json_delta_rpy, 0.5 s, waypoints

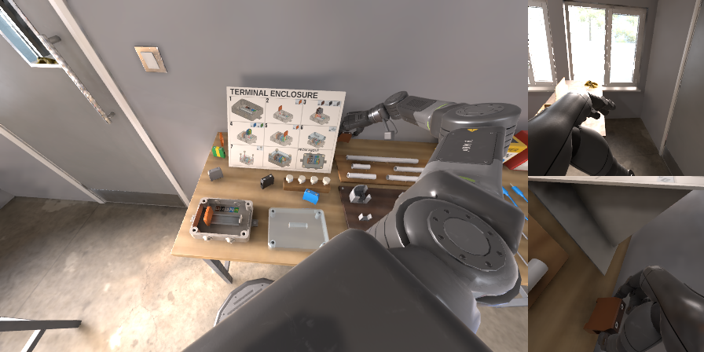R 408 -702 54, 31 -27 -91, 65 76 -1, 29, tips 15 15 124, 15 76 125, 6 44 70, -10 40 62, -21 39 57. L 295 442 449, 74 -9 -66, -40 -86 -33, 96, tips 15 12 123, 21 -106 124, 4 -106 125, -13 -107 122, -28 -104 102. Base. Head -32 50. Camera 59 -43 554, 53 -34 -78, -54 -84 0

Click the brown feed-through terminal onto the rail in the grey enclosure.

{"right": {"position": {"x": -29.8, "y": 42.2, "z": 133.3}, "rotation": {"roll": 0.1, "pitch": -0.1, "yaw": 0.0}, "grip": 0.15, "thumb": {"thumb_x": 1.1, "thumb_y": 20.7, "thumb_z": -3.9}, "index": {"index_x": 1.8, "index_y": -18.4, "index_z": -4.1}, "middle": {"middle_x": 0.0, "middle_y": 0.0, "middle_z": -5.4}, "ring": {"ring_x": 0.1, "ring_y": 0.4, "ring_z": -4.6}, "little": {"little_x": 0.1, "little_y": 0.6, "little_z": -3.8}}, "left": {"position": {"x": -1.7, "y": 0.7, "z": 0.2}, "rotation": {"roll": 0.0, "pitch": -0.1, "yaw": 0.0}}}
